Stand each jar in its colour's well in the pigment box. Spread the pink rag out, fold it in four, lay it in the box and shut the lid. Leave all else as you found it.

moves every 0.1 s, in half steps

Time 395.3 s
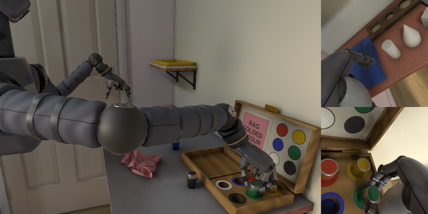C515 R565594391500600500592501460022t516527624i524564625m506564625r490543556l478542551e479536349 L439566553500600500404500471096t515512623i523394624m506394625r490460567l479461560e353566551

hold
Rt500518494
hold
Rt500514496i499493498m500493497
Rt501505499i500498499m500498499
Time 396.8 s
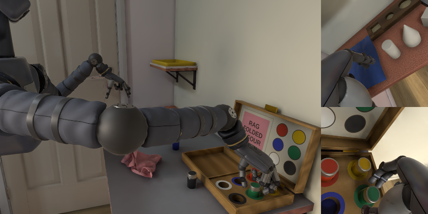C515 R565595391500600500592501460040t515520624i524574625m506574626r490540562l479539557e479536349 L439566553500600500404500471096t515512623i523394624m506394625r490460567l479461560e353566551

R498466502500492500500r500500502
R491444511500484498500r500500502
R481434528500476500500r500500502l500500502
R465454559500474500500r500500502
R450484584500474500500
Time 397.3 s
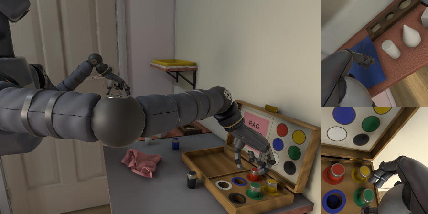C515 R561583398500600501597500476040t515519624i524574625m506574626r490540565l478539559e479531346 L439566553500600500404500471096t515512623i523394624m506394625r490460567l479461560e353566551

R444498593500474500500l501500500
R442500593500474500500
R442500593500474500500
R442500593500474502500
R443500595500474502500
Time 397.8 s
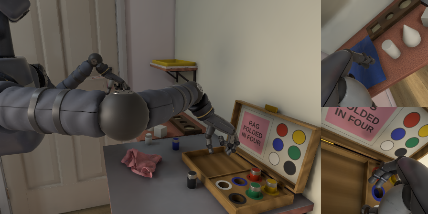C515 R545582424500600500600500501040t515519624i524574625m506574626r490540566l479539560e480530352 L439566553500600500404500471096t515512623i523394624m506394625r490460567l479461560e353566551

R443500595500476500500
R444500593502476500500
R442500591502474500500
R442500591500474500500
R444500593500474500500
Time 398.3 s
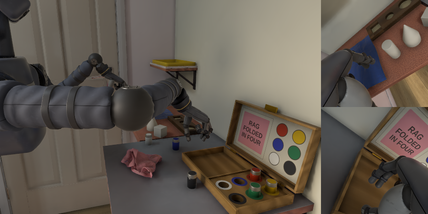C515 R529582450500600500597500525040t515519624i524574625m506574626r490540566l479539559e482530365 L439566553500600500404500471096t515512623i523394624m506394625r490460567l479461560e353566551

R444500593500474500500
R444502591500474500500
R448516584500474500500
R458530571500476500500
R474536542502480500500
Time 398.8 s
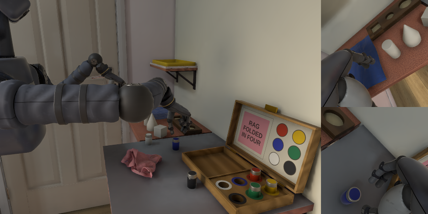C515 R515586474500600499588500548040t515519624i524574625m506574626r490540566l479539559e482532382 L439566553500600500404500471096t515512623i523394624m506394625r490460567l479461560e353566551

R491532513502488500500
R500520500
hold
hold
hold
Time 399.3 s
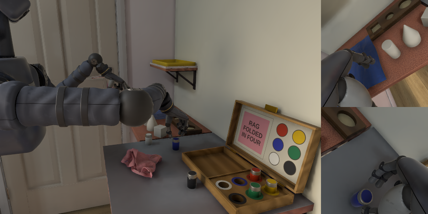C515 R514590476500600500585500552040t515519624i524574625m506574626r490540566l479539559e481535382 L439566553500600500404500471096t515512623i523394624m506394625r490460567l479461560e353566551

R500512498
R500524498
R500530500
R500526500
R500514500
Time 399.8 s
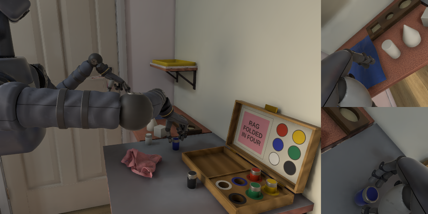C515 R514596476500600500585500552040t515519624i524574625m506574626r490540566l479539559e481538383 L439566553500600500404500471096t515512623i523394624m506394625r490460567l479461560e353566551

R500504500
hold
R500500500500498500500t500504500i500495500m500495500
Rt500512500i500488500m500487500
Ri500487500
